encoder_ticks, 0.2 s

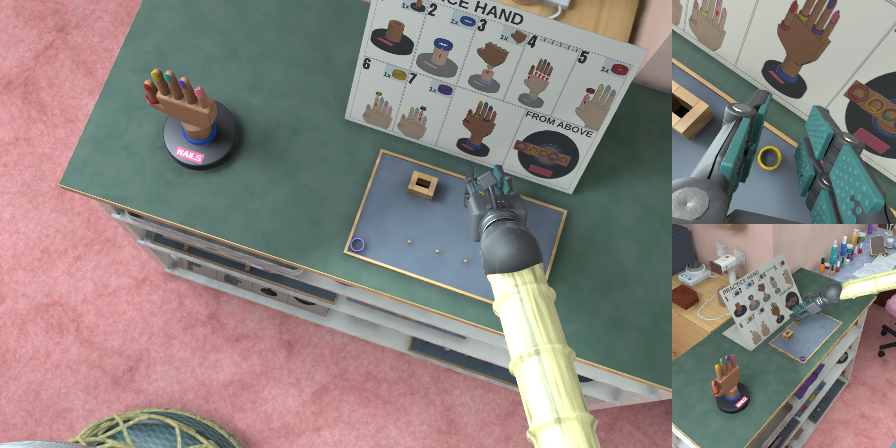R joints 130 49 37 103 100 22 14, 877 -277 75, 61 37 -70, 53 -85 1, 33. Torso joints 511. Camera 387 -281 1343, 23 14 -96, 51 -86 0
3530,2611,2473,3219,3185,2298,2210,33,511

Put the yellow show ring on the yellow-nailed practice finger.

3532,2610,2470,3220,3180,2297,2215,33,511
